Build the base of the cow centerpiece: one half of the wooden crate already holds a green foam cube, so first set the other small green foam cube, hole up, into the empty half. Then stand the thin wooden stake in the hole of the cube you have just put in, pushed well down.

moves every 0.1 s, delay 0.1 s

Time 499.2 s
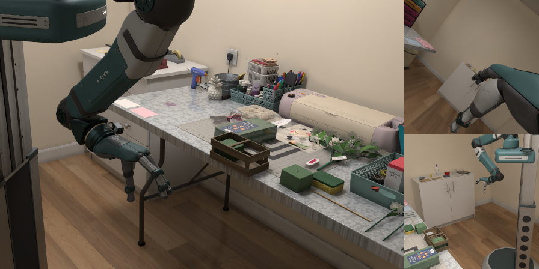C520 R478606452539588473567452443096t515488623i521606624m504606625e485509442

hold
Rm500498500
Ri498500500m500481499
Ri496500500m500456485
Ri495500500m501445462
Rm502458456
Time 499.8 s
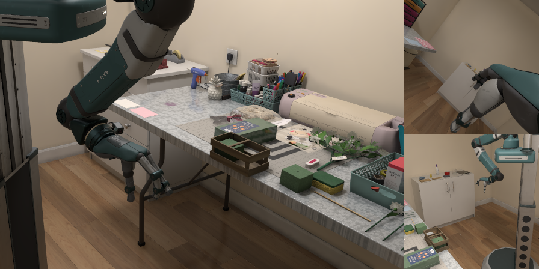C520 R478606452539588473567452443081t515488623i518606624m504562610e485509442

Ri498500500m502481468
Rm501495486
Rm501499493
Rt500501500i499499500m500500495
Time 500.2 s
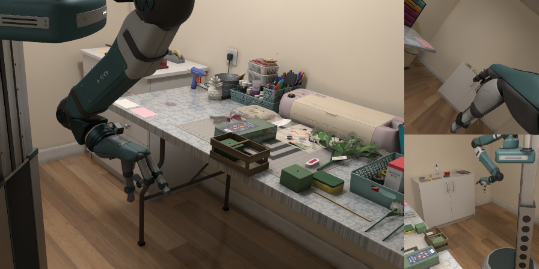C520 R478606452539588473567452443071t515488623i516605624m506543577e485509442

R503498503500498501500t500504501i499496501m500500497
R508496509500495501500t500506501
R514493515500491502500t500506502i500494502
R520490520500488503500t500509502i500491502m500500498
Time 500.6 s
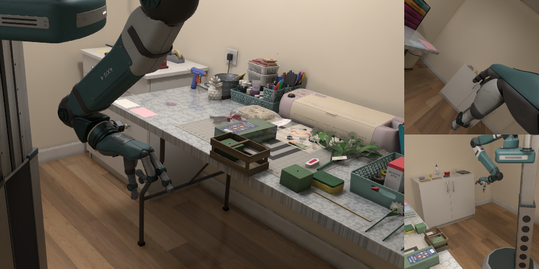C520 R481604456540589476572454448064t515493624i515601625m506543574e489506446

R524487525500485504500t500504501i500496501m500500499
R528486530499483504500t500507501i500493501m500500498
R530485533499482504500t500511501i501490501m500500497
R532484534499482505500t500511501i501489501
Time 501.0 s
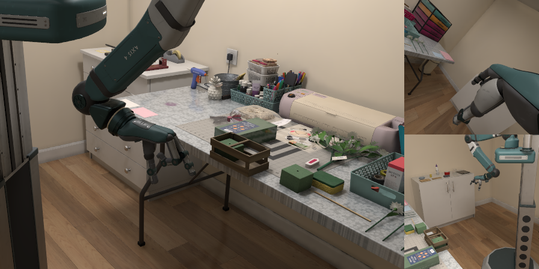C520 R493598468539591484585458468050t515502626i515591627m506544572e499494462

R534483535499482505500t500493499i500507499m500500502
R535482537498482505500t500489498i500512498
R535482538498483505500
R535482539498484505500
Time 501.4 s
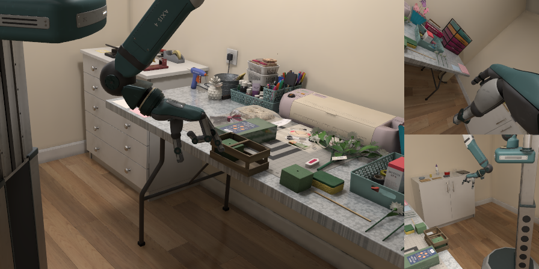C520 R507591484535593491593465493058t515497625i515597626m506543574e503473481

R535482539498485504500
R535482539498486504500
R536482539497487504500
R535482539497487504500
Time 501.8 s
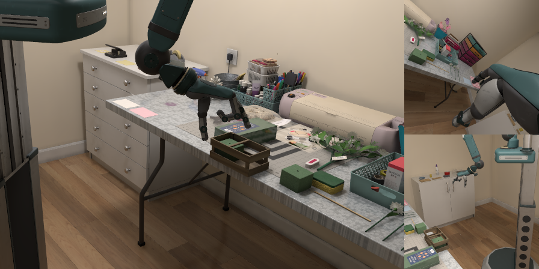C520 R523583500530595494595471514060t515495624i516598625m506544574e498455497

R535482539497488504500
R535481539497489504500
R535482539497490504500
R535482539497490504500
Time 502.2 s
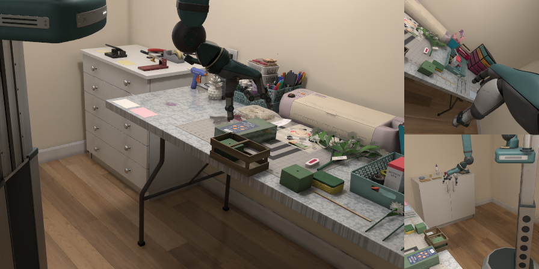C520 R538576517525597494592478532060t515495624i516598625m506544574e490443506

R534482539497490504500
R534482539497491504500
R535482540497491504500
R535483540496492503500
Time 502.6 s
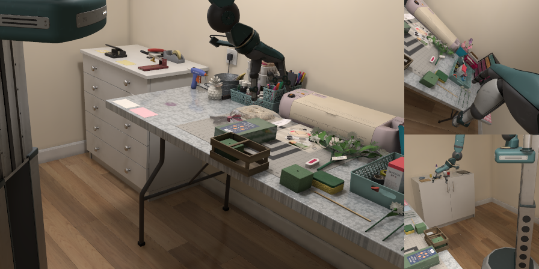C520 R553568533521597491588485545060t515495624i516598625m506544574e486439512

R535483539496492503500
R534483538496492503500
R534482539497493503500
R534482539497493503500
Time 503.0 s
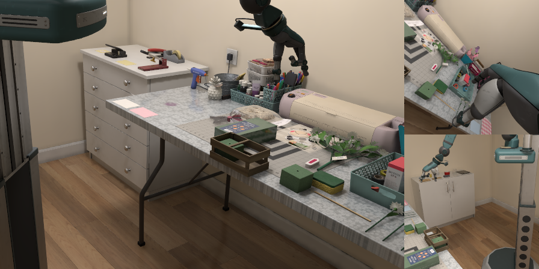C520 R568560550517598488583493556060t515495624i516598625m506544574e486441518

R532484537497494503500
R530485534497494502500
R525487528497495501500
R519490522498496501500
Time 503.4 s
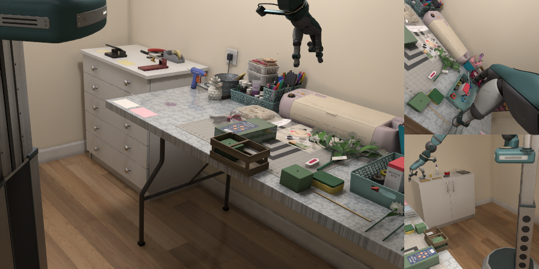C520 R581554564514598484578499563060t515495624i516598625m506544574e489449523

R511494514
R504497505
hold
hold
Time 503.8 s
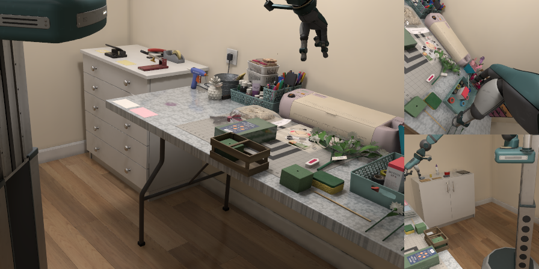C520 R584552568514598484576500565060t515495624i516598625m506544574e489452524

R500500500500500500500
R500501500
R500504500e500504500
R500508500e500508500
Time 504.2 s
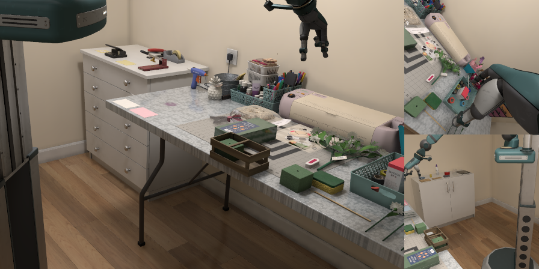C520 R584553568514598484576500565060t515495624i516598625m506544574e490452524

R500512500e500512500
R500515500e500516500
R500519500e500519500
R500522500e501521500
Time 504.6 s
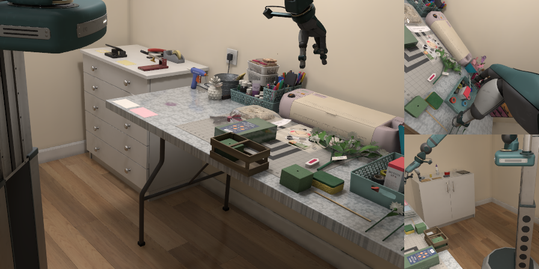C520 R583559568514598484576500565060t515495624i516598625m506544574e490457524

R500524499e501522500
R500524499e501523500
R500522500e500522500
R500521500e500521500
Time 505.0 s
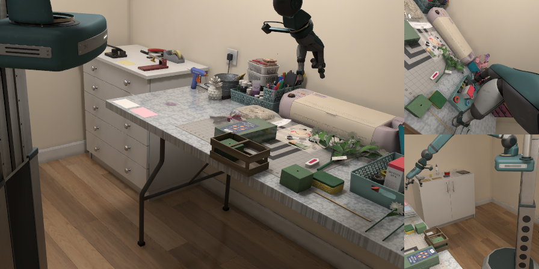C520 R584570568514598484576500565060t515495624i516598625m506544574e490469525

R500521500e500521500
R500521500e500521500
R500519500e500520500
R500519500e500520500
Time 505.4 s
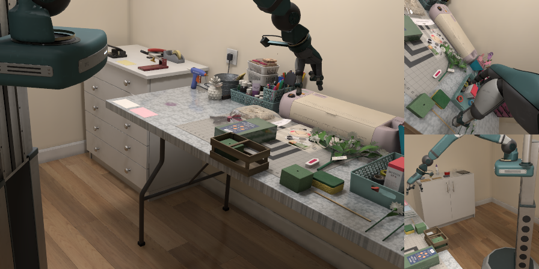C520 R584579568514598484576500565060t515495624i516598625m506544574e490478525

R500519500e500520500
R500519499e500520500
R500521499e500520500
R500521500e500520500
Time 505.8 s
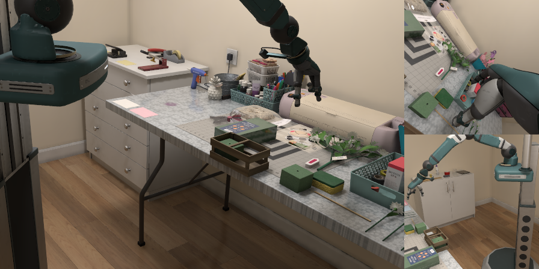C520 R584588568514598484576500565060t515495624i516598625m506544574e490487525

R500520500e500520500
R500519500e499520500
R499520500e500521500
R499520500e500521500
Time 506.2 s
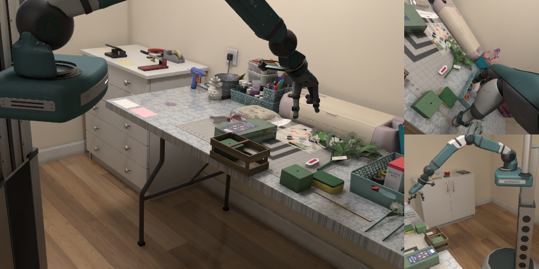C520 R584596568514598484576500565060t515495624i516598625m506544574e490493525

R500521500e500521500
R500520500e500521500
R500522500e500522500
R500523500e500522500
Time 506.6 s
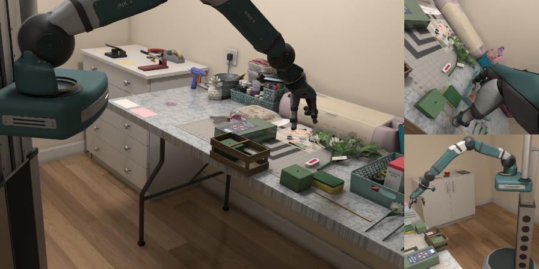C520 R583606568514598484576500565060t515495624i516598625m506544574e490505525

R500520499e500521500
R500520499e500521500
R500522500e500522500
R500522500e500522500
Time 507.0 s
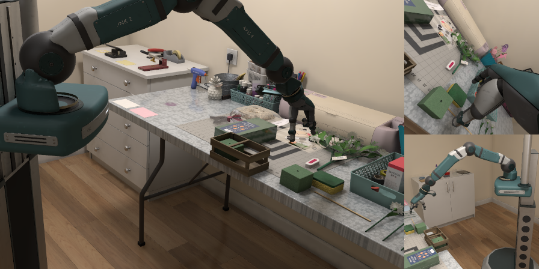C520 R583615568514598484576500565060t515495624i516598625m506544574e490514525

R500522500e500522500
R500521500e500521500
R500520500e500520500
R500520500e500520500
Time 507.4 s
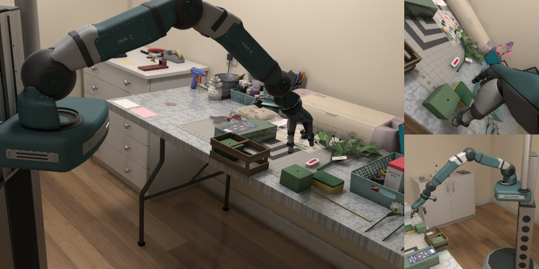C520 R584625568514598484576500565060t515495624i516598625m506544574e490523525

R500518500e499519500
R500515500e499517499
R500511500e499514499
R500507499e500509499
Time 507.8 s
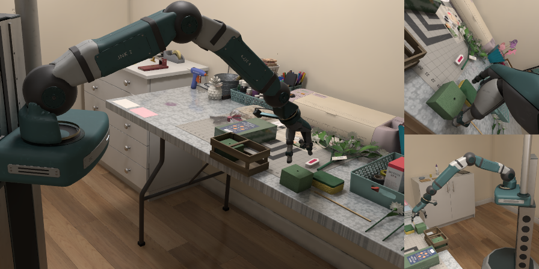C520 R584631568514598484576500565060t515495624i516598625m506544574e490531524

R500503499
hold
hold
hold
R499508500t500501500i500499500
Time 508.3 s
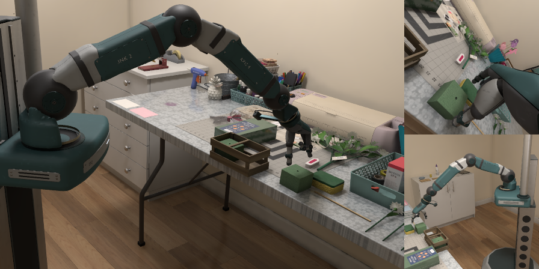C520 R584632568514598484576500565060t515495624i516598625m506544574e489532524

R499515501t500508501i500492501m500500499
R499521501t500504500i500496500m500500501
R499522501t500508501i500492501m500500499
R499519500t500498500i500502500m500500501
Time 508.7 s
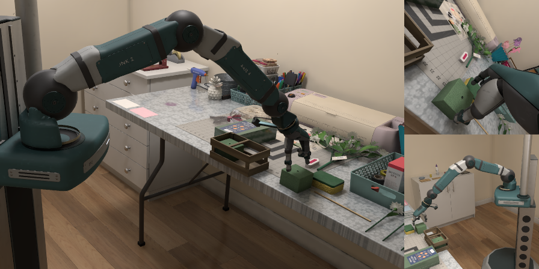C520 R583640568514598484576500565052t516501625i516592626m506544574e491536525

R499514500500499500500t500498499i500502499
R499508500
hold
hold
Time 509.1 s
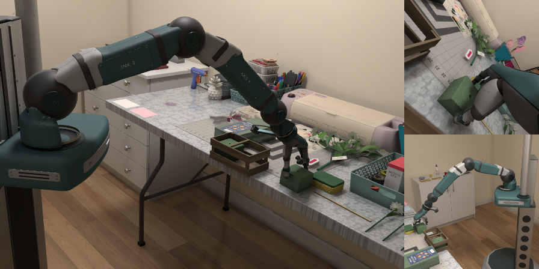C520 R583644568514598483576500565054t516499624i516594625m506544575e492539526

hold
R500500500500500500500t500505500i500494498
Rt499507496i499493496
Rt499507495i499492493
Rt500505493i500495492
Rt501503501i501498502m500500499
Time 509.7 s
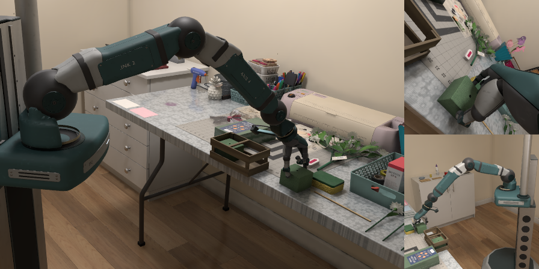C520 R583644568514598483576500565045t515505620i515587620m506544575e492539526

Rt501505505i501495504m500500497
Rt500505506
Rt500506501i500492497m500500497
R500501500501501500500t500507496m500500497
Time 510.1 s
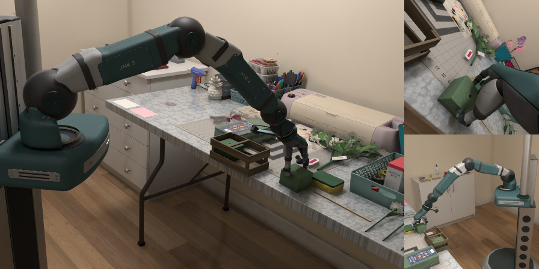C520 R583644568514598483576500565043t516506624i516586622m506544572e492539526

R500504499503505502500m500500497
R501507499505509504500t500507497i500495499m500500497
R502507499507512505500
R501505498507512505500t500503499m500500497
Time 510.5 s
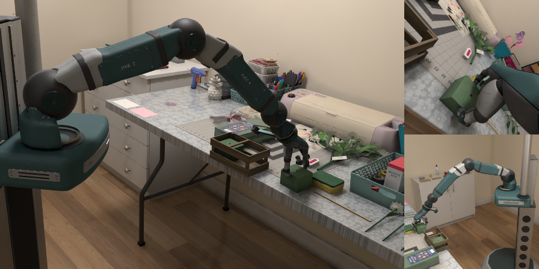C520 R583645568509599488582500558040t515510620i515585619m506544568e493540526

R501505498507512505500
R500504498508512504500
R500503498508512504500i501495500m500501498
R500501498507511503500
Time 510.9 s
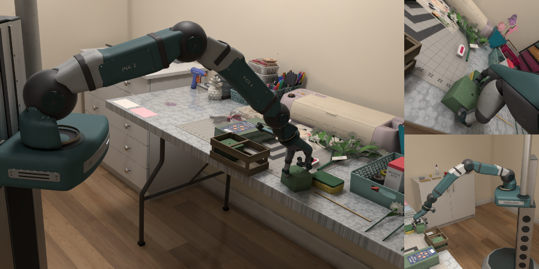C520 R583646568502600497590500544039t515509620i515584619m506544566e493541525

R500496499504507502500t500504500
R500489500i500496499
R500478500
R499470500500500500500
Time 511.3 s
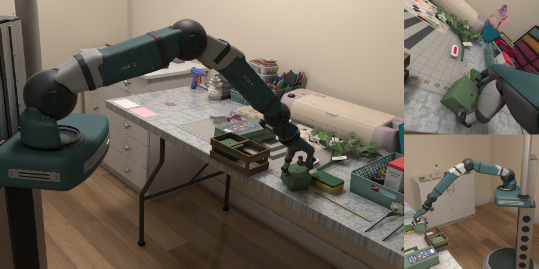C520 R583643568498600504594500535039t515509620i515583619m506545564e492538524

R495463504500499500500
R489460509499497500500
R479464517499494500500
R470473525499492499500
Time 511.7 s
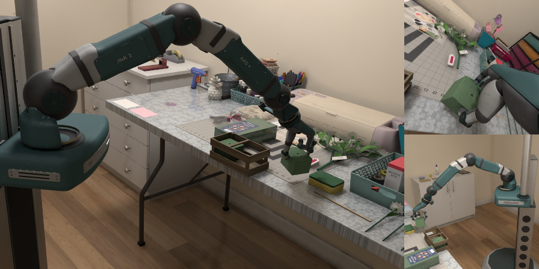C520 R580627570499600503593500537039t515509620i515583618m506545564e486526524

R465485530498491499500
R463493532498490500500
R462499533498489500500
R462501532498490499500
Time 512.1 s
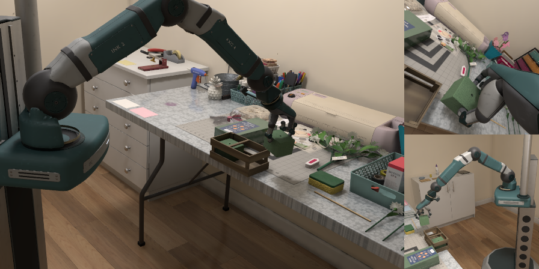C520 R565621583500600501586500550039t515510620i515583618m506545564e478518529

R465502529499491499500
R470501525499492500500
R476501520499493500500
R483500515499495500500
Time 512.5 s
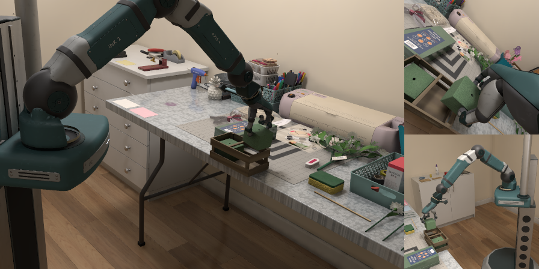C520 R551622594501600498579500561039t515510620i515582618m506545564e473516533

R490500508
hold
hold
hold
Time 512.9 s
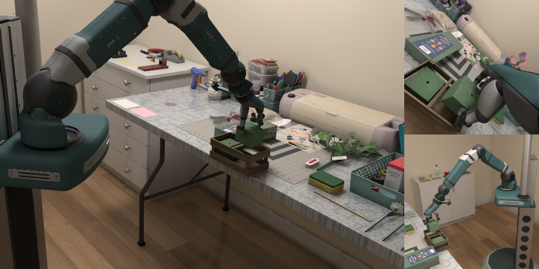C520 R548622597501600498577500564039t515510620i515582618m506545564e472516534

R502506499
R504514497
R503521497500501500500
R500524499
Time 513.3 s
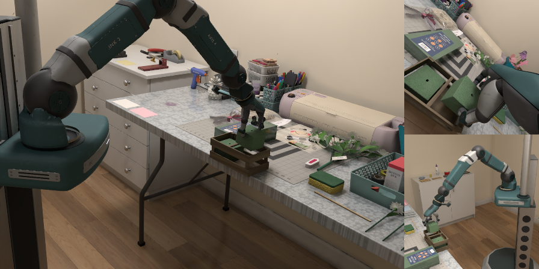C520 R549627596501600498577501563039t515510620i515582618m506545564e474518535

R499521500
R499516500
R500509500
hold
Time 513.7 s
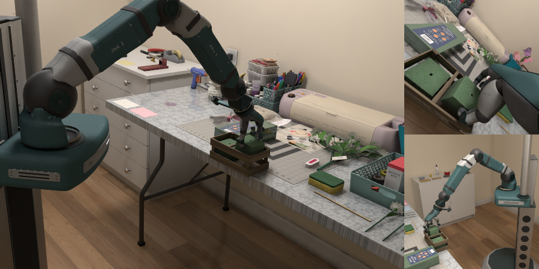C520 R548634596501600498577501563039t515510620i515582618m506545564e476522536

R500500500
hold
Ri500498500
R500499500t500501500i500499500
Rt500499502i500501502
R500498500t500498504i500502505
R500497500t497498504i500505507
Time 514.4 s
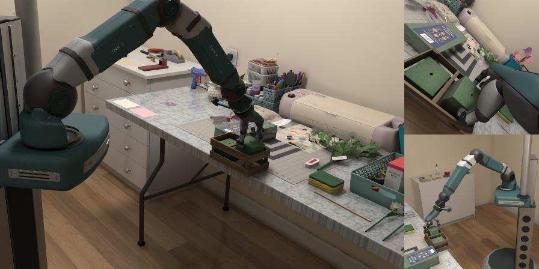C520 R548634596501600498577500563041t515508622i515584620m506545564e476522536

Rt500494503m500499504
Rt502495501i500506502m500500506
Rt503495501m500500506
Rm500500506
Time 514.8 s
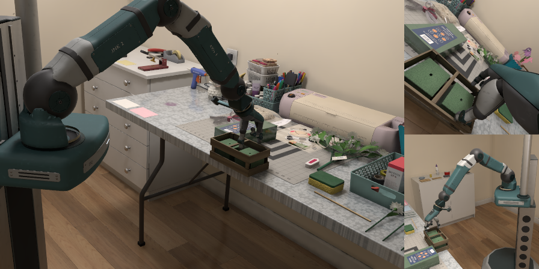C520 R548634596501600498577500563050t516503624i515591625m506544570e476522536

R500498499t500501499i500497497m500499505
R503492497t500508493i501487484
R508486493500501499500t499511486i501487483m500500501
R517487484499502499500t500511484i501490487
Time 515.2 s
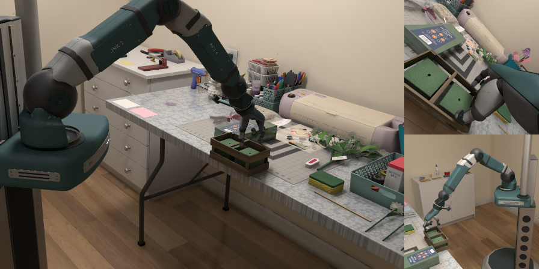C520 R550631595502600498578500563036t516510619i516579612m506543574e476520535

R526491475499504499500t500510487i501491495
R533496470498505499500t501512494i501490499
R536499466498504498500i502488500
R538500464498504498500t501511499i500495500
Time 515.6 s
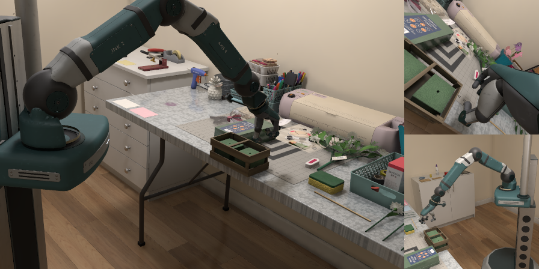C520 R563628583503600495581500558017t517523607i517567608m506544574e480522529

R539500462498505498500i501495500
R539500462498505498500t501505500
R539502463497504499500t500498500i500498499
R539504463497504499500t500497499i501496498m500500498
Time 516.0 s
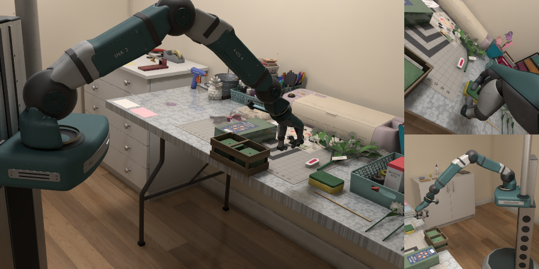C520 R580628567505600492585500552008t517530606i518563608m506544574e487527523

R538508463498504498500t500502500i500499500m500500501
R537512464498504498500m500500501
R536516465498504499500m500500501
R534522467499504499500t500500499i500498499m500500499
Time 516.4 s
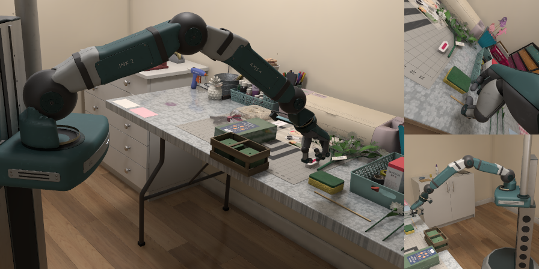C520 R596633552505599488588501547006t517531607i518562608m506543574e495539517

R532527470499504499500t500501500i499500500m499500500
R527529474500504499500m500500501
R521528480500503499500i500501501m500500501
R515524485500502499500
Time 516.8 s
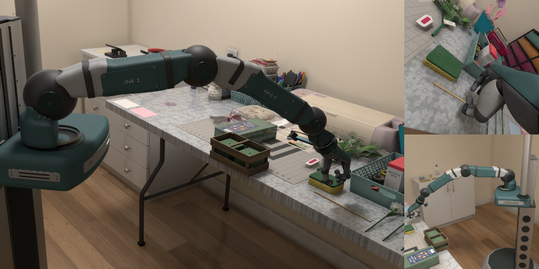C520 R608645541505599487591501542005t517532607i518562608m506543575e502557513

R510518490500502499500
R506509494
hold
hold
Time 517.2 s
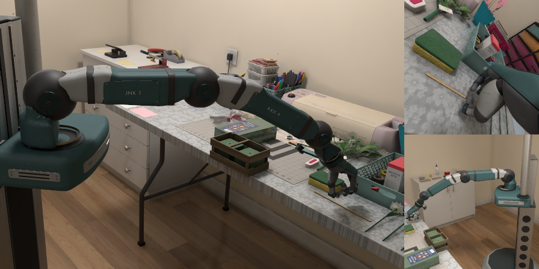C520 R611650539506599487592500540005t517532607i518562608m506543575e503565512

hold
R501509501
R501518501
R501521501
R501516501
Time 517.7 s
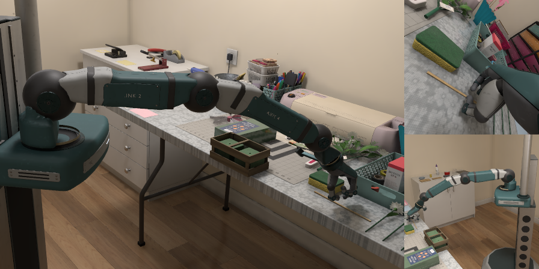C520 R611655539506599487592500540005t517532607i518562608m506543575e503572512

R500509501
hold
hold
R500501500t500505500i500495500
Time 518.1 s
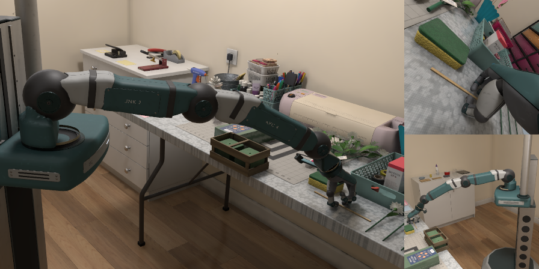C520 R611658539506599487592500540005t517532607i518562608m506543575e502575512

hold
R500501500i500495500
Ri500495500
Ri500495500
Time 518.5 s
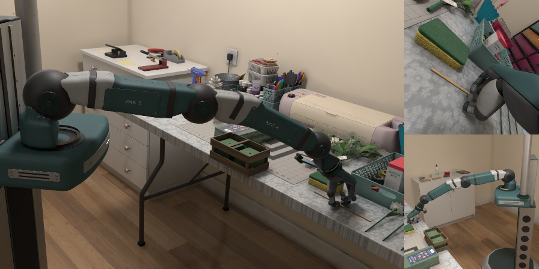C520 R611658539506599487592500540000t517537607i518557608m506543575e502576512

Rt500501500
Rt500502500i500496500
Rt500499499i500499499
Rt501501498i501497498m500500497
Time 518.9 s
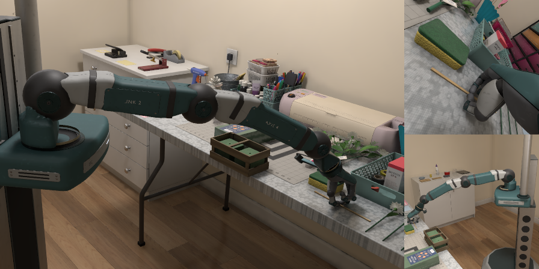C520 R611658539506599487592500540000t517537607i519554608m506543575e502576512

hold
Rt501503499i501497499m500500497
R500497500t500503499i500497499m500500497
R500494500m500500497
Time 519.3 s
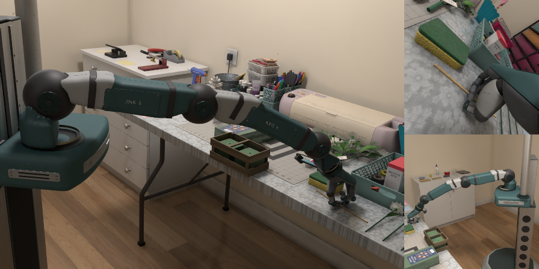C520 R611658539506599487592500540000t518537606i520553607m506543571e502576512

R500490500m500500497
R500489499m500500497
R500487499m500500497
R500488500m500500497
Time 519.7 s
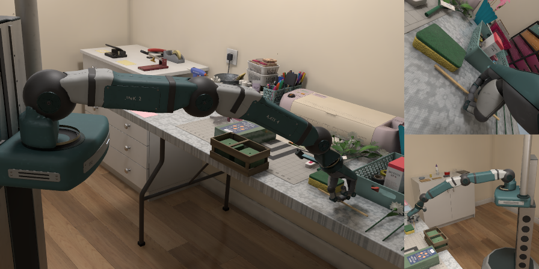C520 R611653539506599487592500540000t518537606i519553608m506544567e503570512

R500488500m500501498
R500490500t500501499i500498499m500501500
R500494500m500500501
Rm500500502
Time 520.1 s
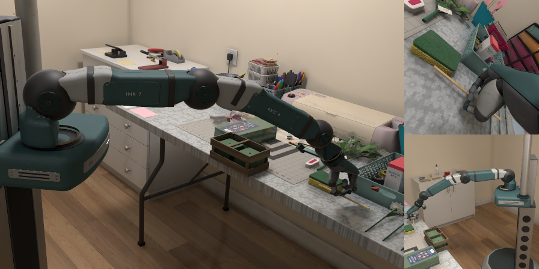C520 R611649539506599487592500540000t518537606i519553607m506544566e503566512

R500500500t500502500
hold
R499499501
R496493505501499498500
